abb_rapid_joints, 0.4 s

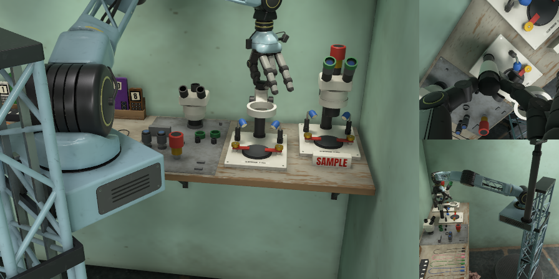R joints -45 68 -63 68 -122 -75 -88, 869 233 217, 0 0 -100, -26 -97 0, 34, tips 0 -30 176, 30 117 163, 0 27 178, -30 117 163. Torso joints 603. Base. Camera -305 -753 717, 62 66 -43, 73 -69 -1
MoveAbsJ [-44.7,68.0,-62.7,67.8,-121.8,-75.4,-88.5], vmax, fine, tool0;
g_MoveTo 33.5;
Set_thumb [0.0,-29.7,175.6];
Set_index [30.3,117.3,163.2];
Set_middle [0.0,27.1,177.5];
Set_ring [-30.3,117.2,163.1];
Set_torso [602.9];
Set_base [0.0,0.0,0.0];

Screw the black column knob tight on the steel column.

MoveAbsJ [-46.0,70.3,-67.4,68.1,-117.4,-78.0,-49.1], vmax, fine, tool0;
g_MoveTo 18.8;
Set_thumb [0.0,-12.5,170.1];
Set_index [30.3,104.7,171.5];
Set_middle [0.0,2.1,168.1];
Set_ring [-30.3,104.2,171.8];
Set_base [0.2,0.0,0.0];
